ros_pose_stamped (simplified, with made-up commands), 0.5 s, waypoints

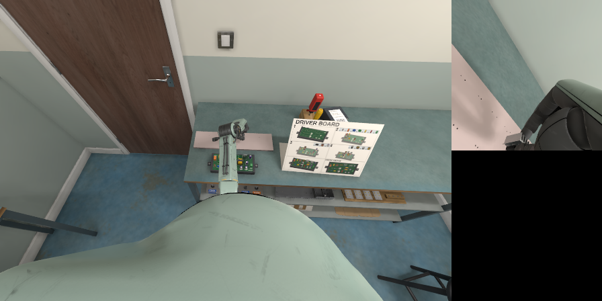R 727 64 81, 13 -40 -91, 99 14 8, 0, tips 19 44 148, 21 71 150, 9 53 76, -13 51 68. Base. Camera 98 16 899, 52 12 -84, 23 -97 0
pose: {position: {x: 0.7270, y: 0.0637, z: 0.0807}, orientation: {x: 0.647, y: 0.732, z: -0.109, w: 0.186}}
gripper: {position: 0.0000}
thumb: {thumb_x: 0.0193, thumb_y: 0.0437, thumb_z: 0.1484}
index: {index_x: 0.0213, index_y: 0.0709, index_z: 0.1498}
middle: {middle_x: 0.0085, middle_y: 0.0532, middle_z: 0.0765}
ring: {ring_x: -0.0134, ring_y: 0.0508, ring_z: 0.0676}
base: {forward: 0.0000, left: 0.0000, turn_left: 0.000}

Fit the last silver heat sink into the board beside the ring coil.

pose: {position: {x: 0.6199, y: 0.0752, z: 0.0783}, orientation: {x: 0.657, y: 0.721, z: -0.099, w: 0.197}}
gripper: {position: 0.0006}
thumb: {thumb_x: 0.0203, thumb_y: 0.0530, thumb_z: 0.1456}
index: {index_x: 0.0224, index_y: 0.0629, index_z: 0.1474}
middle: {middle_x: 0.0085, middle_y: 0.0527, middle_z: 0.0766}
ring: {ring_x: -0.0134, ring_y: 0.0508, ring_z: 0.0675}
base: {forward: 0.0000, left: 0.0000, turn_left: 0.001}
